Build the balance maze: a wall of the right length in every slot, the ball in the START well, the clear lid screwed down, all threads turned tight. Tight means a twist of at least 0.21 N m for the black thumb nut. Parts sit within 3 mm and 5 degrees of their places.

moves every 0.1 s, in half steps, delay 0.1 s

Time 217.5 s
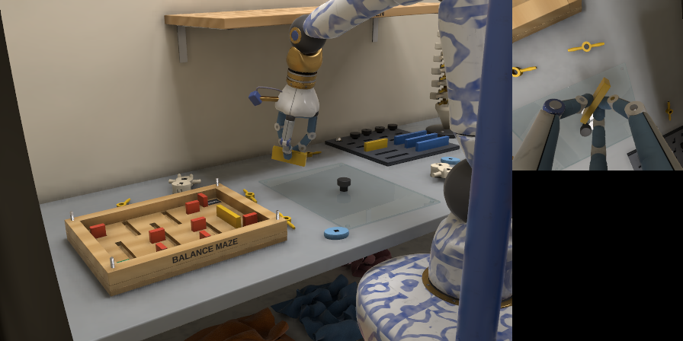C519 R508587526487598515546493588004t500485646i507505644m496505645e571500462

R397500421487536510500
R399502423485534510500
R397504423483534510500
R397510429479532510500
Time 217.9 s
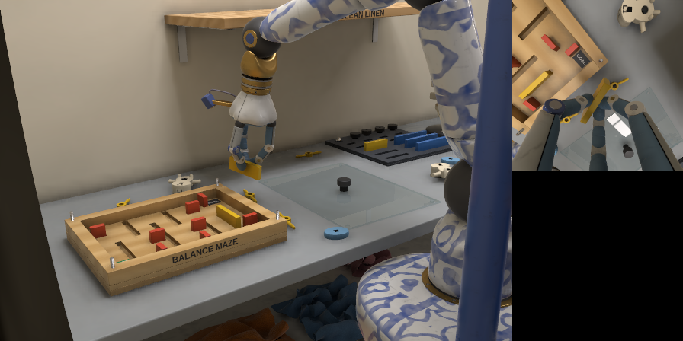C519 R485587509484598508568505573004t500485646i507505644m496505645e559503459

R400516435475528511500
R410518448471522509500
R425520462467516510500
R441520474469512510500
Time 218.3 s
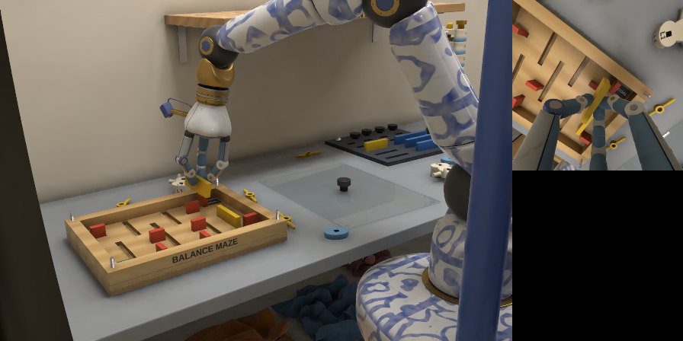C519 R467590497480598494578520559004t500485646i507505644m496505645e545510459

R458516483475508507500
R473510491483504506500
hold
R498500502496500502500
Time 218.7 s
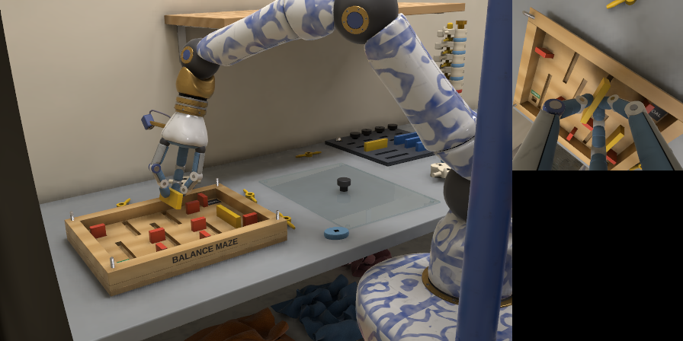C519 R459594493476595480580532551004t500485646i507505644m496505645e540513463

hold
hold
hold
R502512504500502500500
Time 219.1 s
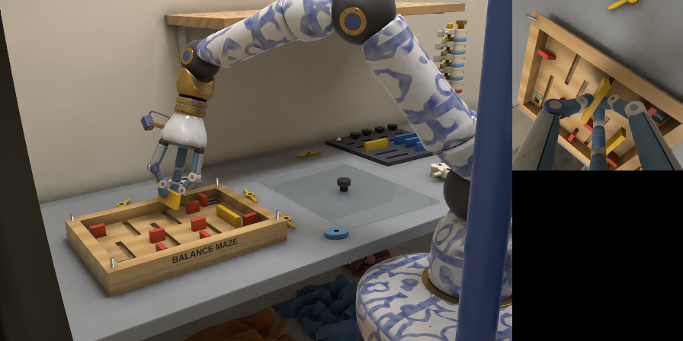C519 R458594493475594479580533550004t500485646i507505644m496505645e540513463

R505524506498504498500
R504526504498504498500
R502524502
R500518502
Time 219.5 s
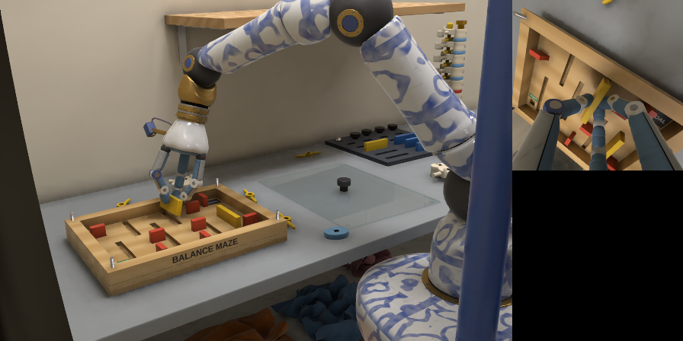C519 R459599493475594478581533548004t500485646i507505644m496505645e539514464

R500512502
R504506504
R507502505
R503502506
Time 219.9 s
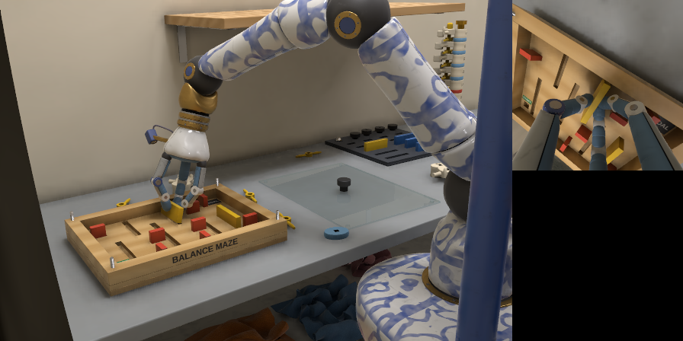C519 R460601494475594478581533548004t500485646i507505644m496505645e539514464

R499502506502500498500
R496504500511500489500e482512482
R493504495520500480500
R491508491525500473500
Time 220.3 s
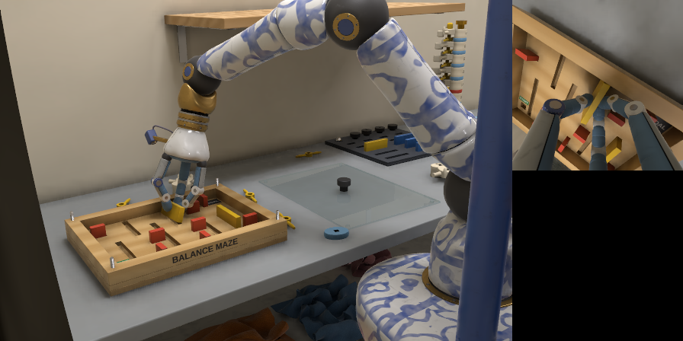C519 R459601494482597485583523550004t500485646i507505644m496505645e535517461

R491508491525500473500
R493504495516500482500
R498502498507500493500
hold
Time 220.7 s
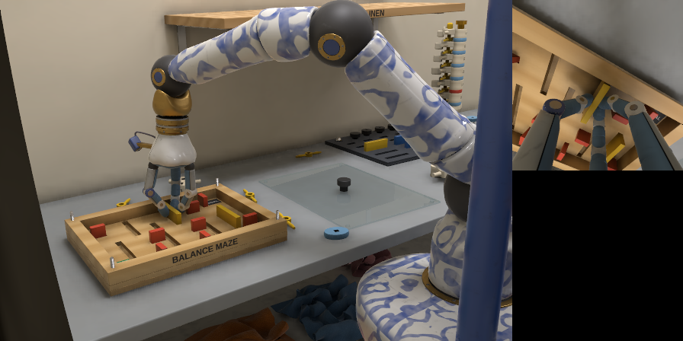C519 R458602493495600497585506552004t500485646i506505644m496505645e530521456

hold
Rt500509496i492495495m509493494
Rt500501500i499500500m501500500
R500500502t500499500i501500500m499500500
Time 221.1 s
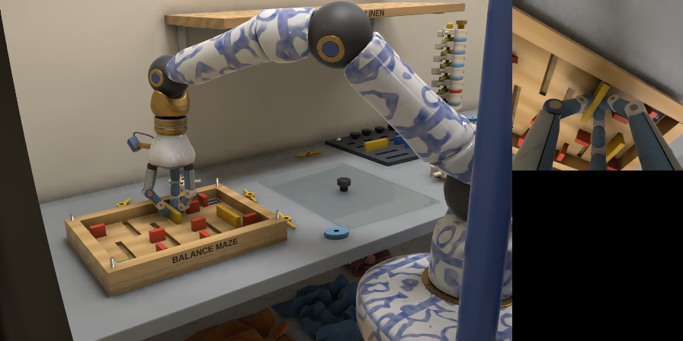C519 R458602493495600498585505552006t500483647i507506645m495506646e530521456

Rt500498500i501501500m499501500
R500502500t500498499i502501499m498501499
Rt500498499m498501499
R500498500t500497500i503501500m497501500
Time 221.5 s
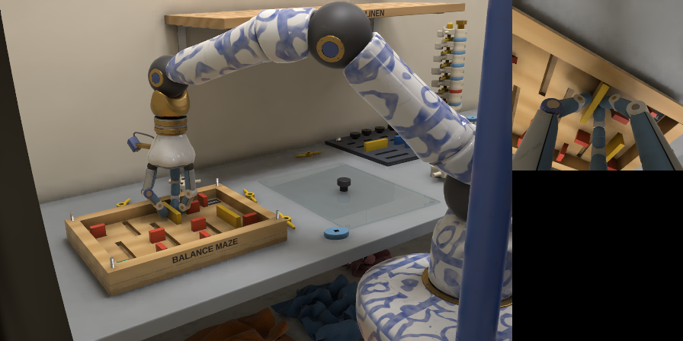C519 R458602493496600497585505552010t500481646i509507644m493507645e530521456

R500492500
R500476500t500499500i504502501m493503501
R504460502i506503502m491503501
R519448512504492502500t500497500i509505502m489505501
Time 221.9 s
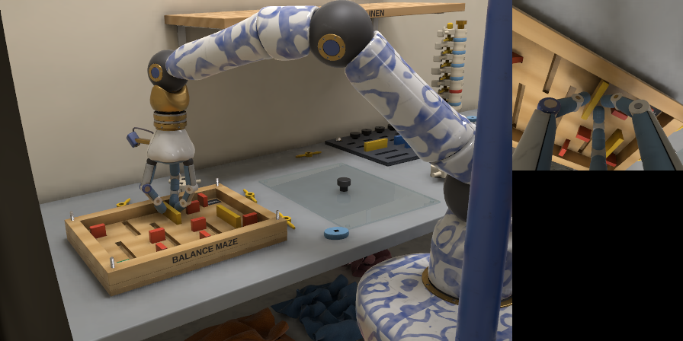C519 R458597493495600498585505552018t500479646i513508645m488509646e531520456

R541448526508484503500
R569462545515472506500i506503501m495502500
R591480560521462508500m497501500
R602492569521458508500t500499500
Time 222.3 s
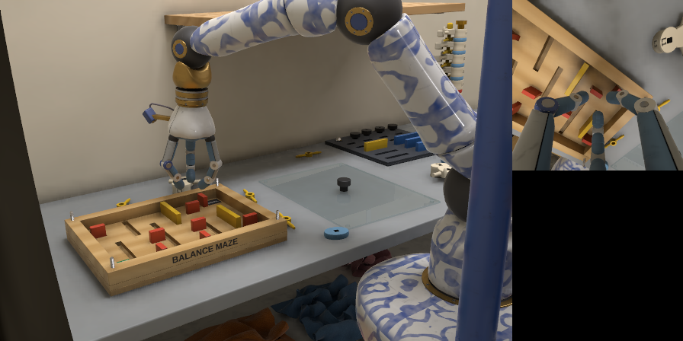C519 R472589503490599507573503568031t500476646i520512647m480512646e546509457

R607498574519456506500
R606502581516456502500
R604504583512456501500
R600506583510456501500
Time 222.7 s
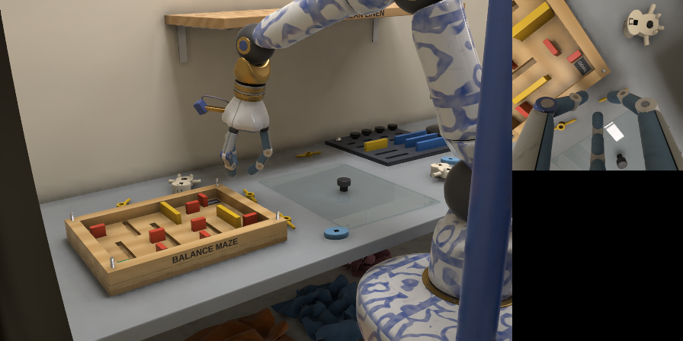C519 R495590520483598513546496589033t500475646i521513647m479512646e565502462

R600504585510456503500
R600504587511458505500
R598504588511458507500
R596504588511456509500
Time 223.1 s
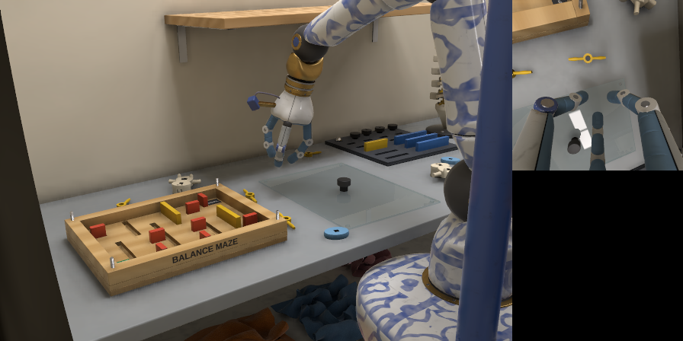C519 R517591539474596513515490598033t500475646i521513647m479512646e573500466

R597504590511456511500
R597504592512458513500e481512548
R595502594512458515500
R591502596512458515500
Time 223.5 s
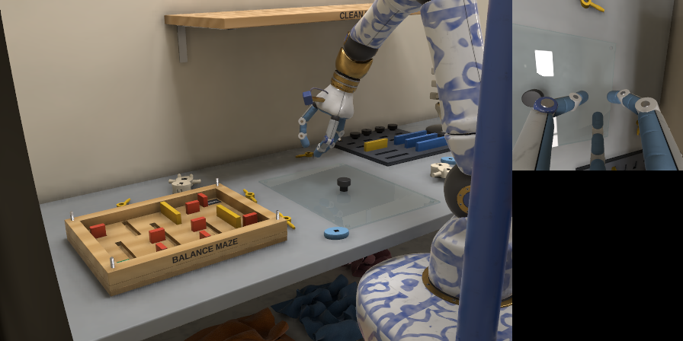C519 R538591559460591510485483597033t500475646i521513647m479512646e570503477

R592504598510460517500
R590504599506462517500
R588506601502464514500
R582510605497468506500
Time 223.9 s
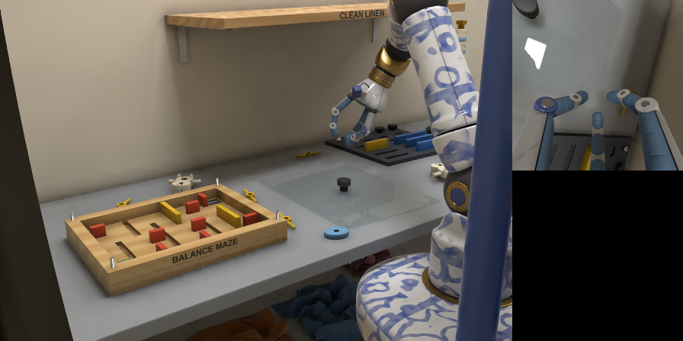C519 R560592583448585498457476587033t500475646i521513647m479512646e571516504

R578514602496474496500
R566516587494486481500
R550514571496496466500
R530512551500504464500
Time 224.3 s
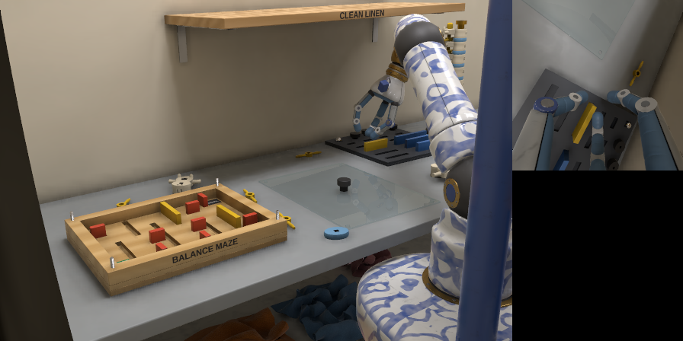C519 R574595601464593489446489584033t500475646i521513647m479512646e580538526

R518510534502508466500
R513506525503508472500
R508504517504508479500
R503502510503504488500
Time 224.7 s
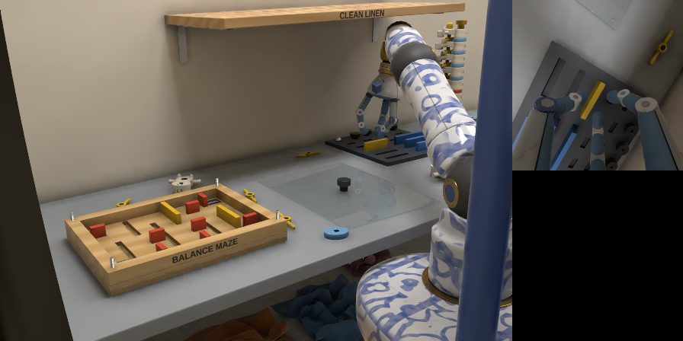C519 R577597605480598492450497586033t500475646i521513647m479512646e579544530

hold
hold
R500500500
hold
hold
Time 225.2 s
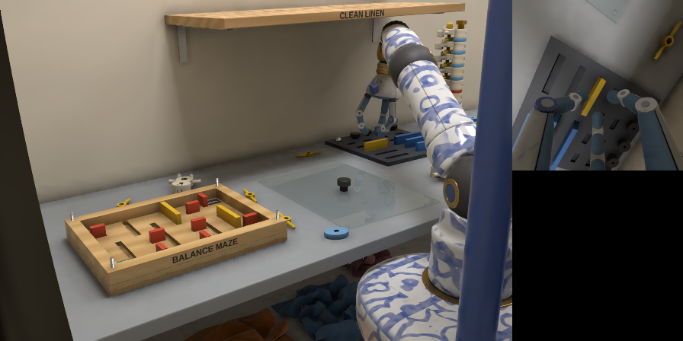C519 R577597606482598492450498586033t500475646i521513647m479512646e578544530

R498514500505502489500
R496528498510502479500t500503500i498498500m502499500e441478478
R494530497509500477500t500505500i496497500m504497500
R496526498509500477500i496497500
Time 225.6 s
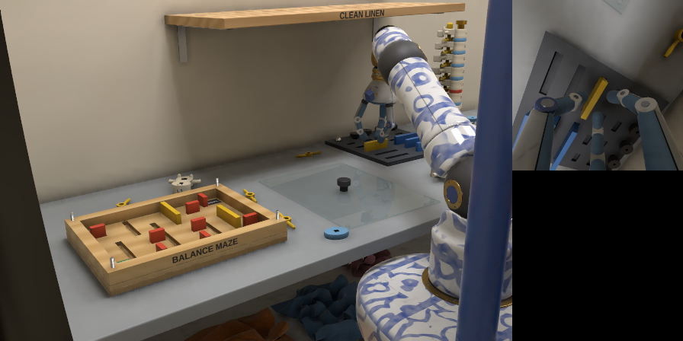C519 R577602606493600497450499587029t500478646i520511647m480512647e569541527

R498514500506500485500t500505500i495498500m504497500
Rt500505500i495498500m504498500
Rt500505500i495498500m504498500
Rt500505500i495497500m504498500
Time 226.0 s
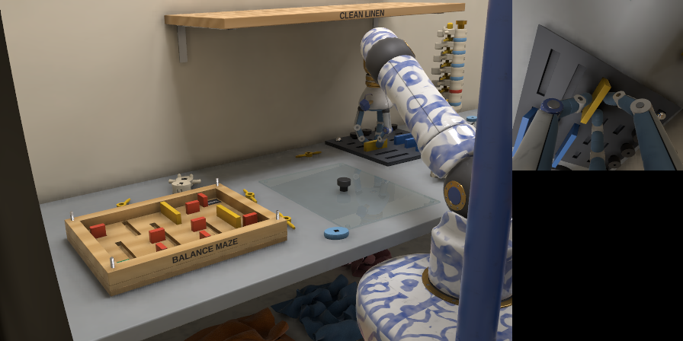C519 R577603606500600500450500587018t500484647i514509647m484509647e566540525

Rt500503500i495497500m505497500
Rt500499500i499499500m505497500
Rm505497499
Rm506496499
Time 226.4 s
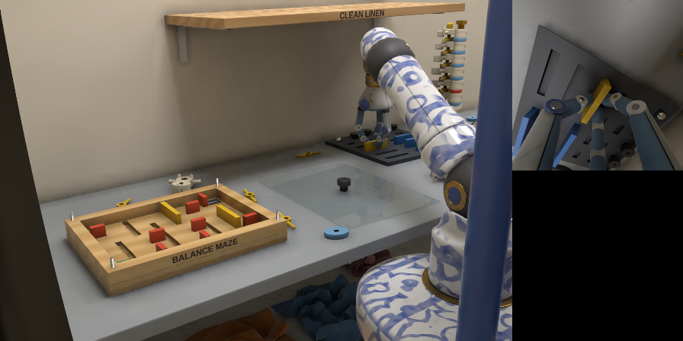C519 R577603606500600500450500587014t500483647i512508647m489507647e565540525

Rt500502499i499498499m501499499
Rt500509496i491494495m508495495
R500498500t500516493i483490490m514491490
R502484500500500502500t500519490i479488486m519487486
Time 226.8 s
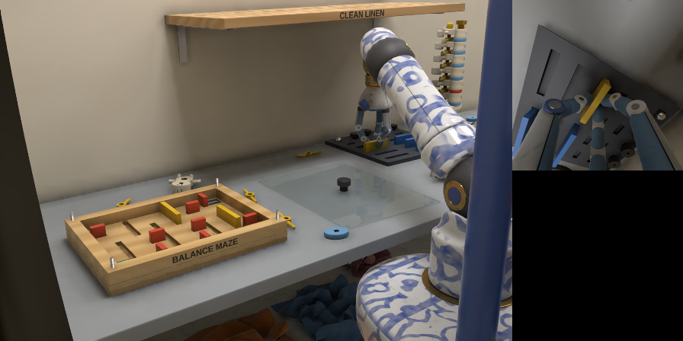C519 R577603606500600500450500587006t500484646i507506645m494506645e566540525

R502472500499500506500i484488488m515487488
R504474500498500514500t500518490i486488490
R508482501497500523500t500517491i484489488m517488488
R512482501495500531500
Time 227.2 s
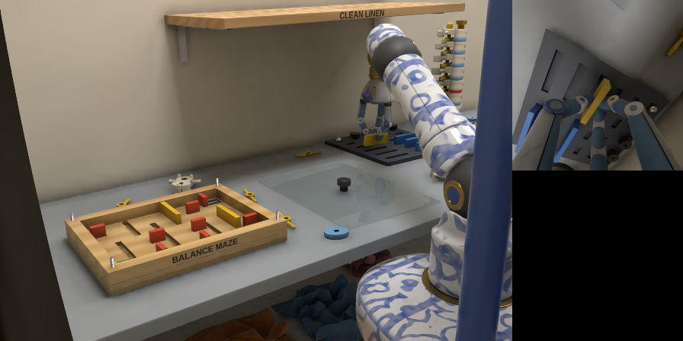C519 R578598606490599499450496587004t500485646i506506644m494506645e571540526

R514480502494500539500
R514476502495500543500
R514472500497498543500
R509474491502492540500
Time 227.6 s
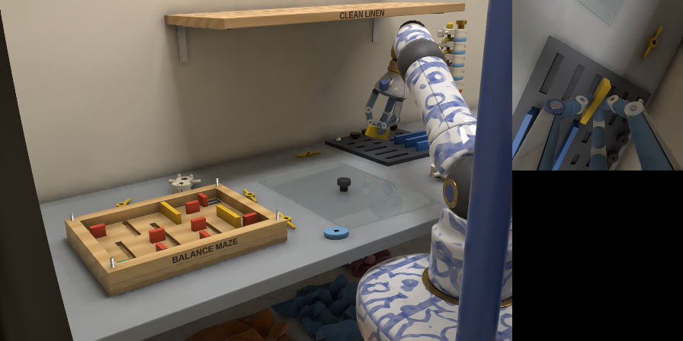C519 R580593606461592495453485587004t500485646i506506644m495506645e586543530

R500480480512486535500
R484486464529474523500
R470494445542466511500
R451496425546462497500e444390400
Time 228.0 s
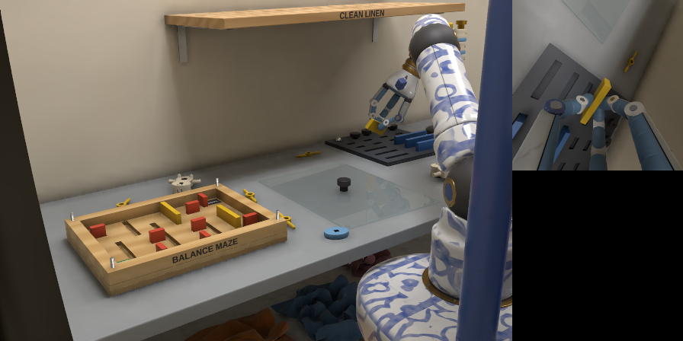C519 R576590599445583504443459571004t500485646i506506644m495506645e584528520

R435496409547462485500e442394380
R422496400539464475500
R418498401527470473500
R415498405517474472500
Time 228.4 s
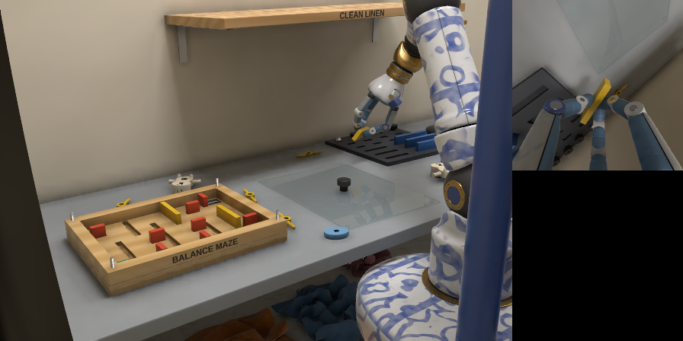C519 R558589576457589517419454537004t500485646i506505644m495506645e575508492

R413496407511478473500
R411496407509480475500
R409496410506480479500
R408496412504480481500
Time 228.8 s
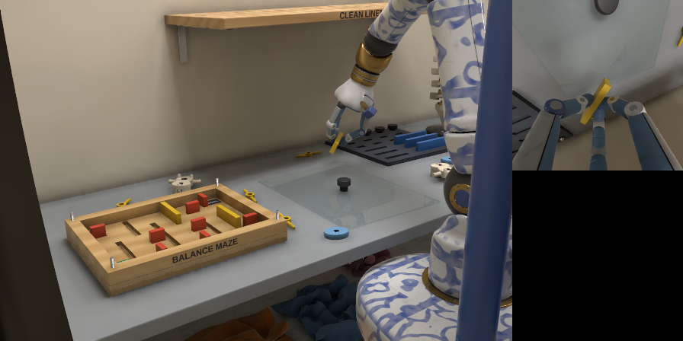C519 R538589556470594518408466520004t500485646i506505644m495506645e577501473

R406496414502480482500
R406496414502480484500
R406496416502478486500
R404494418501478488500
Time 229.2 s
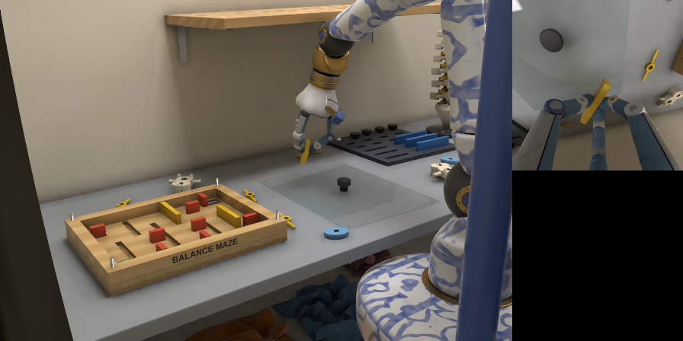C519 R520588539478596517403477506004t500485646i506505644m495506645e577500466

R402496418499478488500
R404496418499478490500
R402496418499476492500
R402496420497476494500
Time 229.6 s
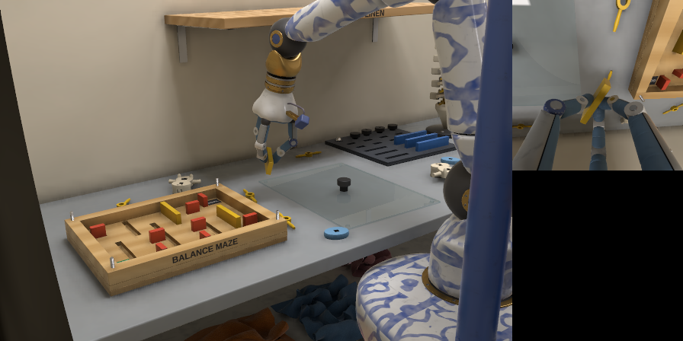C519 R499587521484598514402485489004t500485646i506505644m495506645e570501465

R401496423498476496500
R399498425496476496500e439518495
R397500427492476497500
R395502429488474499500
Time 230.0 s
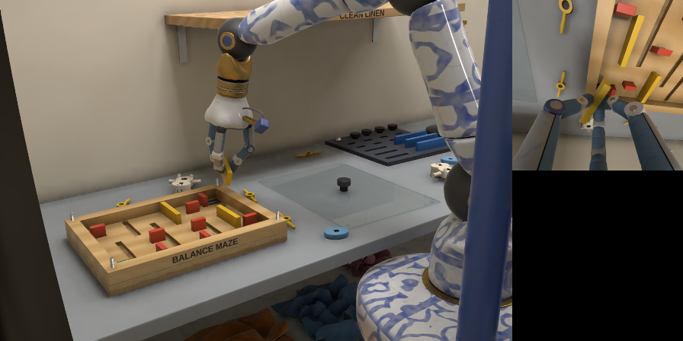C519 R476587504486599508405488472004t500485646i506506644m495506645e556505465

R398504433486474502500
R401510439484476502500m516487487
R405514444484478504500
R418516453485480506500
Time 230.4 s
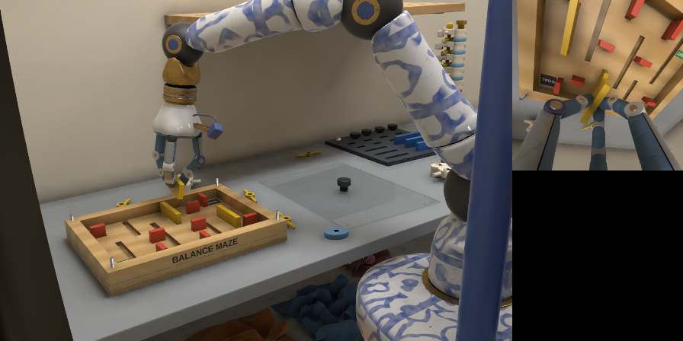C519 R454589490486599495411485457004t500485646i506506644m495505645e539514467

R431518459487482506500
R446518470489486505500
R457514477491490505500
R477508489
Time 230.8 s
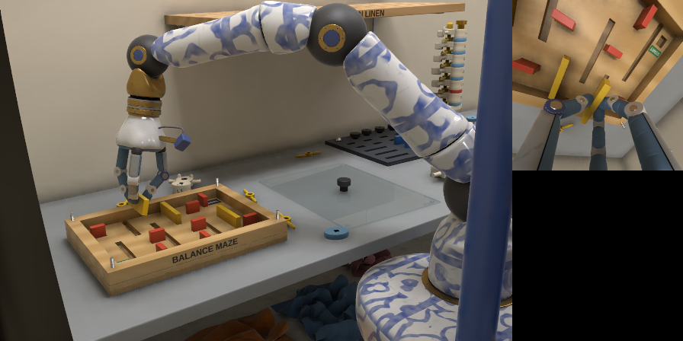C519 R441593482485598484417479448004t500485646i506506644m495505645e529523470

R491504495498498502500
hold
hold
R498510500498500502500
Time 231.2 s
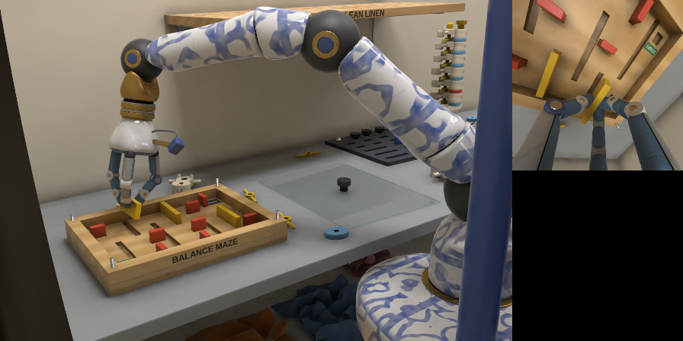C519 R440593481484597484418478448004t500485646i506505644m495505645e529524470

R498522498
R498526500
R500524500
R502518500
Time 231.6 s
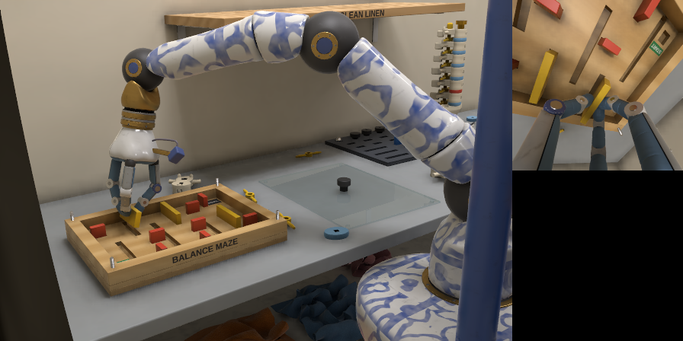C519 R440599481483597483418477448004t500485646i506505644m495505645e528525471

R502512500
R502506504
R505504508
R503502508
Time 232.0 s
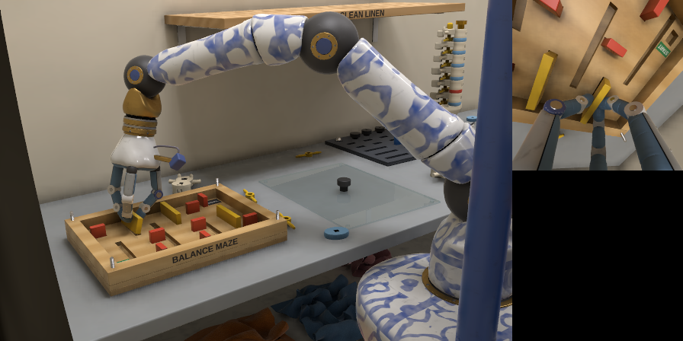C519 R440600482483597483418477448004t500485646i506506644m495506645e528525471

R498502504502500498500
R496504500511500489500m516488487
R492506497520500480500
R489510491525500473500
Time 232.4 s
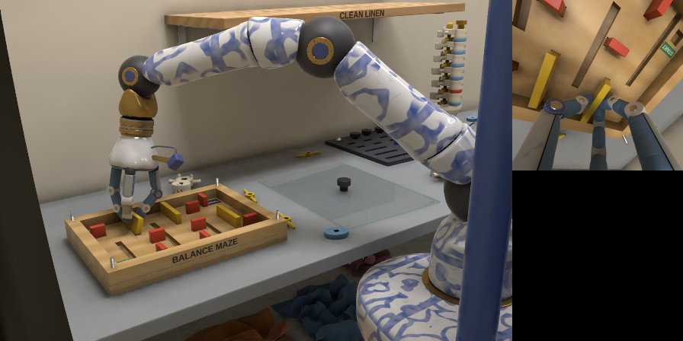C519 R440601481491599490417487446004t500485646i506506644m495506645e524529469

R489512491525500473500
R493508495516500482500
hold
R500502500502500500500m516488488
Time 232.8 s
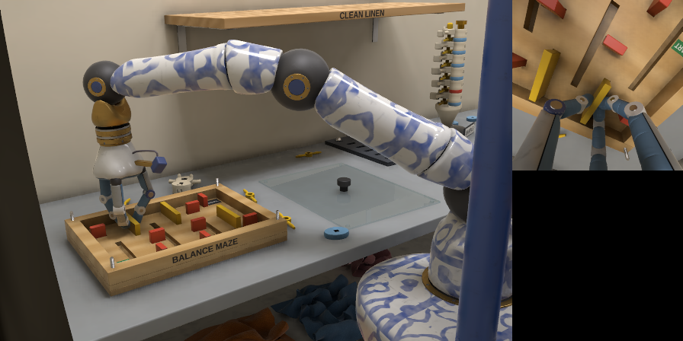C519 R439602481504600502416504446004t500485646i506506644m495506644e516539465

hold
hold
R500500502t500513493i488491491m512491491
Rt500504498i496497497m504497497
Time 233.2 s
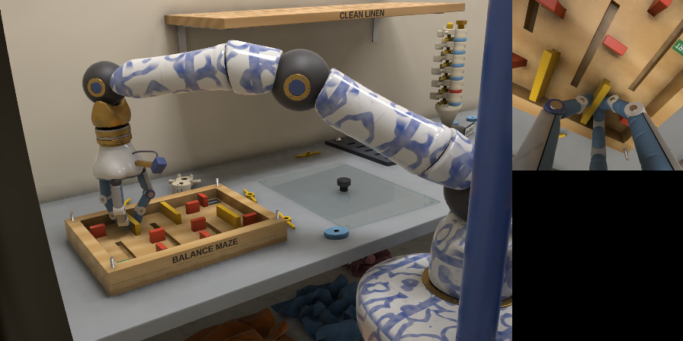C519 R439602480504600502416504446004t500485646i506506644m495506644e516538464

Rt500499500i501500500m499500500
Rt500499500i501501500m499501500
R500500500t500499500i501501500m498501500
Rt500498500i502501500m498501500
R500498500t500496500i503501500m497501500
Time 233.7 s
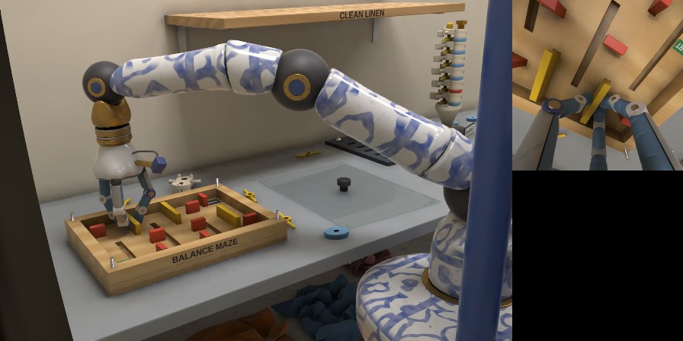C519 R439602481504600502416504446010t500482647i508507645m492507645e516538464

R500492500t500496499i503501500m497501500
R500476500t500498500i505502501m495502501
R504460502i506502501m493502501
R519454510500504500500t500497500i509504501m490504501
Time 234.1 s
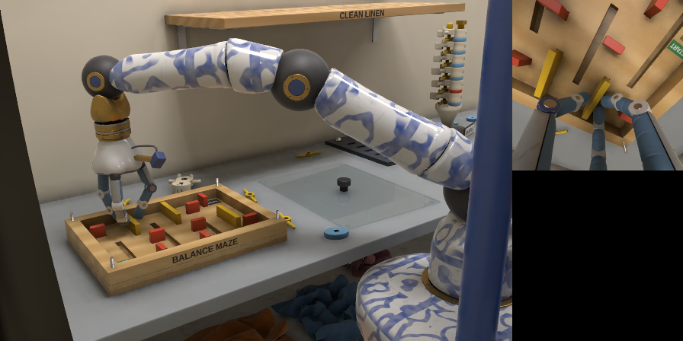C519 R439596481504600502416504446020t500479647i514509645m487509646e517538465

R539454522502510502500i508503501
R567464539504516504500t500497500m494503501e566416493
R590478550505522506500m497501501e585406490
R605488559505526506500
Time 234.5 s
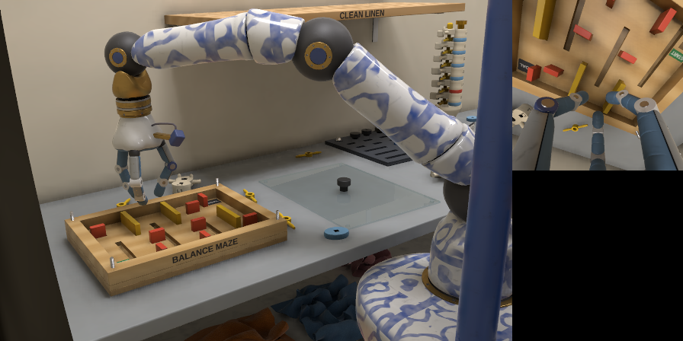C519 R452590488501600504410503456031t500476646i520512646m480512646e530521464

R612494562507528505500i501501500m499500500
R612498564507528505500
R612500566507528505500
R612502568505528506500
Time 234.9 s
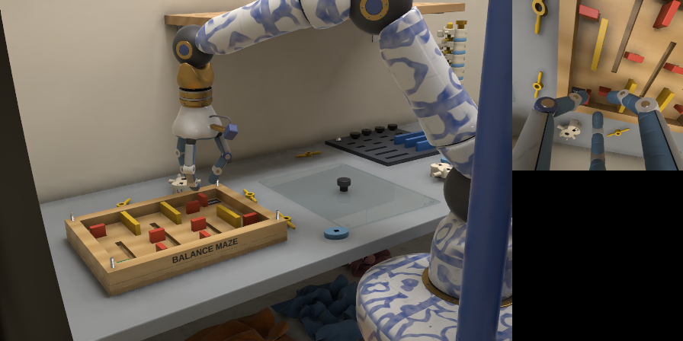C519 R477590503496600509403499476032t500476647i521512646m479512646e551507464

R612502566505528506500
R610502568502528504500
R609500570498528502500
R607500572498528502500
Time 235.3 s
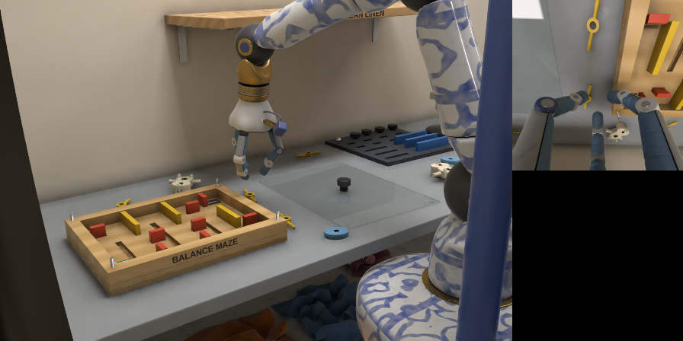C519 R502590518494599511400494497032t500476647i521513646m479512646e567501465

R607502572498526502500
R607502572498526502500
R605500573500528502500
R605500573500528502500
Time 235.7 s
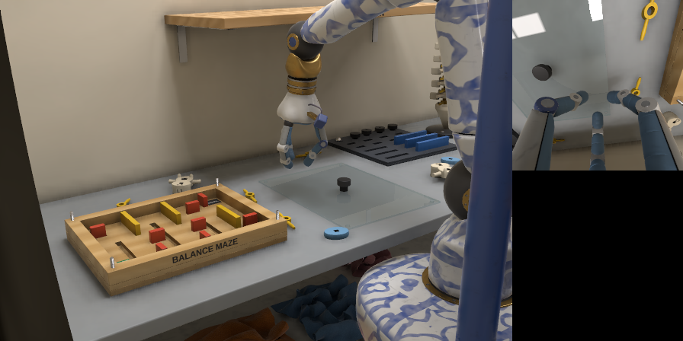C519 R525591534493599511402491518032t500476647i521513646m479512646e576500466

R605500575500528502500
R605500577500528502500
R605500575500528504500
R605500575502528504500
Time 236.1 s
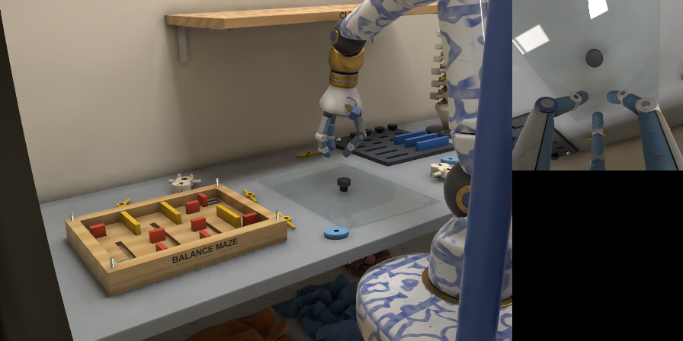C519 R549591550492599512408488538032t500476647i521513646m479512646e577500470

R603500577502526504500e482510536
R602500579503526506500
R602500579503528506500
R603500579503528506500
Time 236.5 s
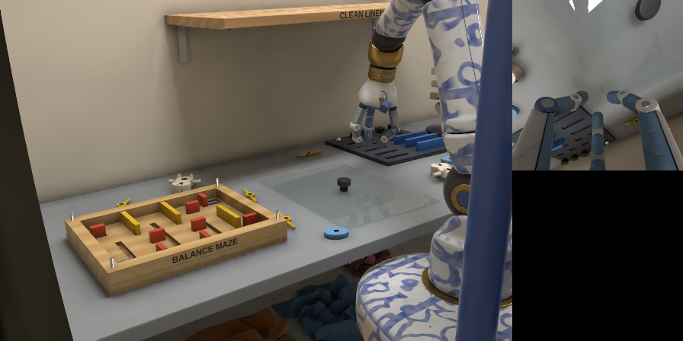C519 R571591567490598515419484556033t500476647i521513646m479512646e574503480

R602502579503528506500
R602504581503528506500
R600506581503528508500
R593512578503526506500
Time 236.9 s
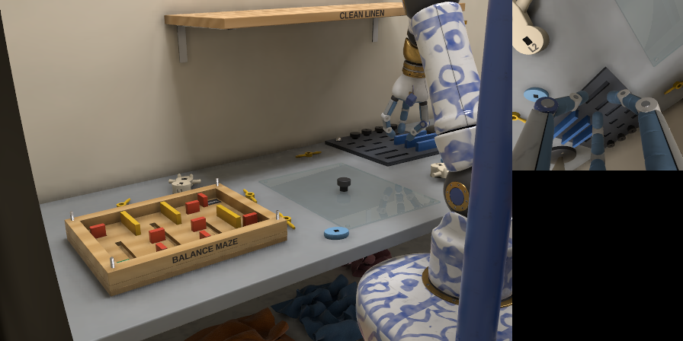C519 R597592587489598517436479574033t500476647i521513646m479512646e575511499

R585514575500524504500
R570516569496522500500e525562580
R559516560494518499500e524566574
R542516550492514497500e527560559
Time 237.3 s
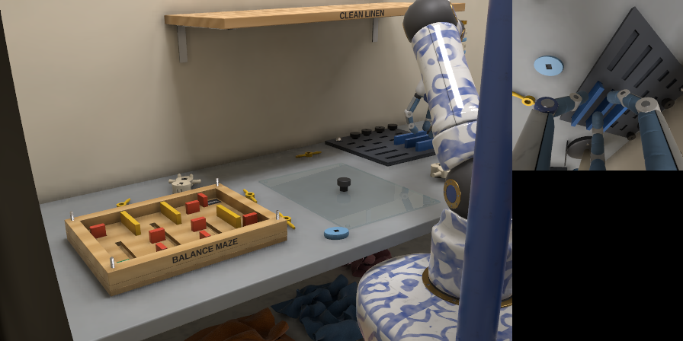C519 R612595600491599514447483583033t500476647i521513646m479512646e582525516

R532512537492512497500e527550545
R516508520
hold
hold
